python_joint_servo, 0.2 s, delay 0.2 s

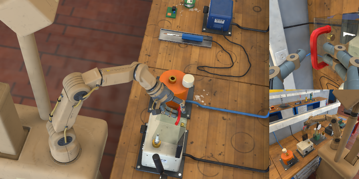R joints -35 12 93 156 -55 71, 452 147 1249, 68 -9 -72, -73 0 -69, 23, tips 0 -19 122, 10 19 123, -10 18 123. Torso joints 580. Camera 418 -695 2510, -9 58 -81, 98 19 3
arm.servo_j([-0.604, 0.209, 1.617, 2.721, -0.958, 1.238])
arm.gripper.move(0.023)
arm.move_thumb(0.000, -0.019, 0.122)
arm.move_index(0.010, 0.019, 0.123)
arm.move_middle(-0.010, 0.018, 0.123)
torso.move(0.580)

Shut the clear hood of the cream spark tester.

arm.servo_j([-0.697, 0.109, 1.814, 2.635, -0.976, 1.416])
arm.gripper.move(0.020)
arm.move_thumb(0.000, -0.017, 0.122)
arm.move_index(0.010, 0.017, 0.123)
arm.move_middle(-0.010, 0.016, 0.123)
